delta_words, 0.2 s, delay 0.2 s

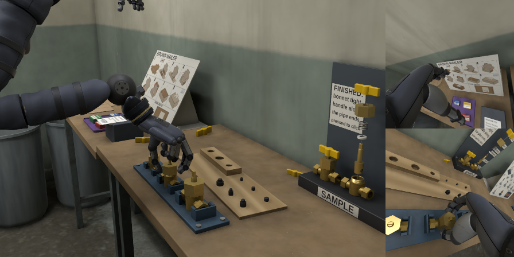R -65 386 928, 0 100 0, 100 0 -10, 39, tips 14 19 124, 24 73 125, 7 73 125, -10 42 57, -22 42 51. L -215 21 1492, 0 100 0, -48 0 -88, 96, tips 15 12 123, 21 -106 124, 4 -106 125, -13 -107 122, -28 -104 102. Base. Camera 448, -1 30 95, 100 3 0

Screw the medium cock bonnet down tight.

R up 1 ccw 1 open 2t500499500i500503500m500501500r500499507l501498505 L right 0 B500500500
